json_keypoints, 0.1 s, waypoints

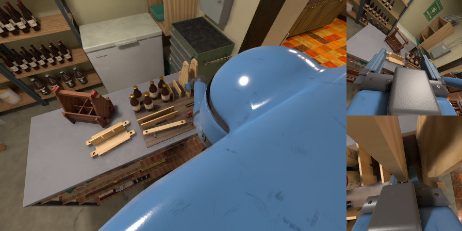R 525 -672 81, 56 -23 -80, -37 -93 0, 25. L 313 343 444, 86 -50 -13, -36 -76 53, 94. Base. Camera 78 -50 878, 37 -39 -84, -72 -69 0
{"right": {"points": [458.2, -644.9, 176.7, 533.5, -650.9, 80.7, 516.6, -693.0, 80.8]}, "left": {"points": [210.2, 403.1, 459.2, 292.2, 299.6, 474.0, 333.7, 386.6, 413.1]}, "base": [0.0, 0.0, 0.000]}

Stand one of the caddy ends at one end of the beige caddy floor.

{"right": {"points": [457.0, -645.5, 176.9, 527.6, -662.5, 80.9, 520.3, -681.2, 81.0]}, "left": {"points": [210.1, 402.5, 458.2, 292.1, 299.0, 473.1, 333.7, 385.9, 412.2]}, "base": [0.1, -0.1, 0.000]}
